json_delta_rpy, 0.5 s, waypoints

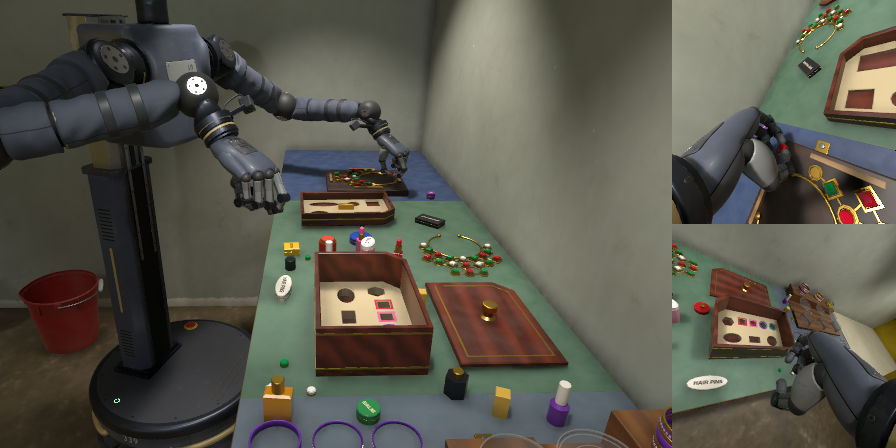R 478 -364 983, 5 -2 -100, 96 -26 5, 16, tips 17 25 106, 17 68 108, 6 44 74, -10 40 66, -21 39 60. L 583 385 837, 5 -2 -100, -91 40 -5, 2, tips 17 -34 106, 19 -57 108, 6 -44 63, -10 -42 57, -22 -41 52. Base. Camera 807 -1054 1290, -25 89 -39, 96 28 2

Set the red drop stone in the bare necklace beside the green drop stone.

{"right": {"position": {"x": 0.5, "y": 0.8, "z": -0.3}, "thumb": {"thumb_x": -0.1, "thumb_y": -0.2, "thumb_z": 0.0}, "index": {"index_x": 0.1, "index_y": -0.5, "index_z": -0.2}, "middle": {"middle_x": 0.0, "middle_y": -0.4, "middle_z": -0.3}, "ring": {"ring_x": 0.0, "ring_y": 0.1, "ring_z": 0.1}, "little": {"little_x": 0.2, "little_y": 0.5, "little_z": -0.3}}, "left": {"position": {"x": -90.4, "y": 14.7, "z": 5.0}, "rotation": {"roll": -0.4, "pitch": 0.2, "yaw": -38.1}, "grip": 0.00, "thumb": {"thumb_x": 0.5, "thumb_y": -2.6, "thumb_z": -1.6}, "index": {"index_x": 0.7, "index_y": 4.2, "index_z": -2.5}, "middle": {"middle_x": 0.0, "middle_y": 0.4, "middle_z": 0.3}, "ring": {"ring_x": -0.3, "ring_y": -0.2, "ring_z": -0.2}, "little": {"little_x": 0.2, "little_y": -0.5, "little_z": -0.5}}, "base": {"forward": 0.3, "left": 0.0, "turn_left": 0.0}}
